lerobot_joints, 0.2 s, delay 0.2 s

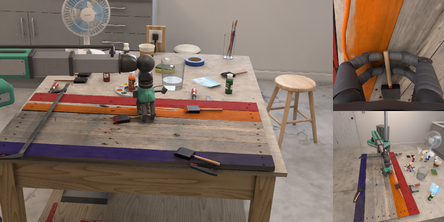R joints -52 130 158 1 -90 77, 517 610 23, -1 2 -100, 91 -42 -2, 11, tips 18 -18 127, 18 9 128, -18 16 127, -18 -18 126. Torso joints 717. Camera 1855 -496 874, -67 61 -42, 67 75 3
{"j1.pos": -52.1, "j2.pos": 129.7, "j3.pos": 158.5, "j4.pos": 1.2, "j5.pos": -89.5, "j6.pos": 77.3, "grip.pos": 9, "thumb_x.pos": 18.5, "thumb_y.pos": -18.1, "thumb_z.pos": 126.5, "index_x.pos": 18.4, "index_y.pos": 8.9, "index_z.pos": 128.1, "middle_x.pos": -18.4, "middle_y.pos": 16.1, "middle_z.pos": 127.5, "ring_x.pos": -18.4, "ring_y.pos": -18.1, "ring_z.pos": 126.1, "t1.pos": 716.5}

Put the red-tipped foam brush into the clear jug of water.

{"j1.pos": -52.3, "j2.pos": 130.9, "j3.pos": 159.7, "j4.pos": 0.6, "j5.pos": -89.6, "j6.pos": 77.4, "grip.pos": 0, "thumb_x.pos": 18.5, "thumb_y.pos": -11.1, "thumb_z.pos": 126.0, "index_x.pos": 18.4, "index_y.pos": -1.1, "index_z.pos": 123.1, "middle_x.pos": -18.4, "middle_y.pos": 6.1, "middle_z.pos": 124.0, "ring_x.pos": -18.4, "ring_y.pos": -9.7, "ring_z.pos": 124.6, "t1.pos": 715.4}
